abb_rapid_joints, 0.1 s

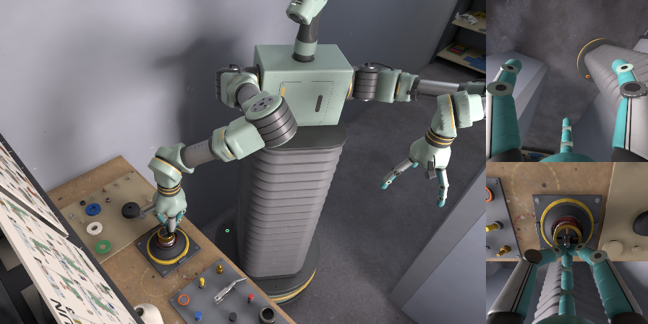R joints 112 -11 120 124 71 64 -133, 364 -418 91, 4 -6 -100, -99 -13 -3, 0, tips 0 -8 146, 7 4 147, -5 3 146. L joints 109 51 -86 118 -115 126 -65, 404 241 261, 0 0 -100, 0 -100 0, 142, tips 0 82 147, 71 -41 147, -71 -41 147. Torso joints 385. Base. Camera 974 -329 929, -71 13 -69, 12 99 5
T_ROB_R: MoveAbsJ [112.1,-11.2,120.3,124.1,71.5,64.2,-132.9], vmax, fine, tool0;
T_ROB_R: g_MoveTo 0.0;
T_ROB_R: Set_thumb [0.0,-8.5,146.2];
T_ROB_R: Set_index [7.2,4.4,146.9];
T_ROB_R: Set_middle [-5.4,3.3,145.8];
T_ROB_L: MoveAbsJ [109.1,51.4,-85.8,118.4,-114.6,125.7,-64.9], vmax, fine, tool0;
T_ROB_L: g_MoveTo 142.1;
T_ROB_L: Set_thumb [0.0,82.0,146.6];
T_ROB_L: Set_index [71.1,-41.0,146.5];
T_ROB_L: Set_middle [-71.1,-41.0,146.5];
Set_torso [385.1];
Set_base [0.0,0.0,0.0];

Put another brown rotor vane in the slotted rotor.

T_ROB_R: MoveAbsJ [112.1,-9.5,120.4,120.8,65.2,65.9,-129.0], vmax, fine, tool0;
T_ROB_R: Set_thumb [0.0,-7.4,146.2];
T_ROB_R: Set_index [6.1,3.4,145.9];
T_ROB_R: Set_middle [-4.0,2.5,144.9];
Set_base [0.1,0.2,0.0];
